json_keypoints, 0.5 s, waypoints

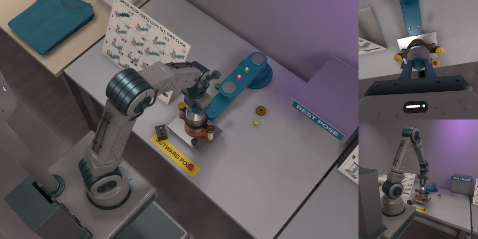R 478 -36 209, 0 0 -100, -10 -100 0, 32. Base. Camera -85 -522 1555, 32 33 -89, 68 -73 -3
{"arm": {"points": [478.4, -35.9, 329.5, 480.9, -10.7, 209.3, 476.0, -62.2, 209.6]}, "base": [0.0, 0.0, 0.000]}

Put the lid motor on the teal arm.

{"arm": {"points": [477.7, -36.7, 334.3, 480.7, -4.5, 214.2, 474.5, -70.0, 214.5]}}
